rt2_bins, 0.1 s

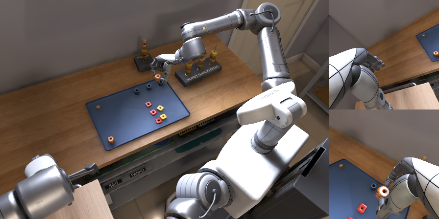R 573 -57 171, 0 35 -94, 100 0 0, 14, tips 16 29 122, 18 71 124, 7 48 72, -11 45 64. L 359 505 324, 0 0 -100, -100 0 0, 104, tips 9 10 133, 25 -112 135, 6 -113 135, -11 -113 131. Camera 33 485 967, 39 -45 -80, -69 -72 6

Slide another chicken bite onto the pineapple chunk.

0 127 109 135 127 128 126 255 128 128 128 128 128 128 128 128 128 128 128 128 128 128 128 128 128 128 0 128 128 128 128 128 128 128 128 128 128 128 128
